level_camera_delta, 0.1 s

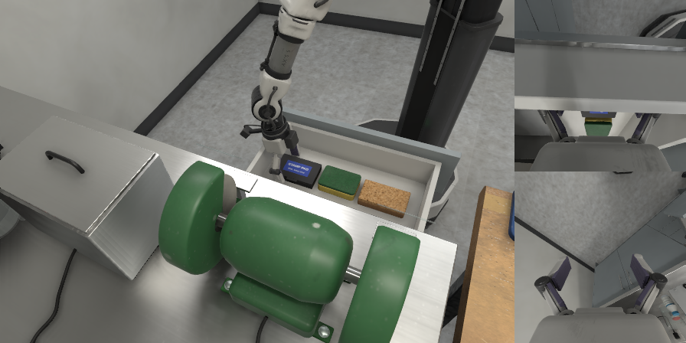R -144 343 1097, 0 100 0, 30 0 -95, 96. L 4 742 603, 18 98 -10, 46 0 89, 92. Camera 1521, -8 78 62, 99 11 0

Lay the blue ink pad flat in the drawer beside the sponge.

R500500500 L500487501500500500500
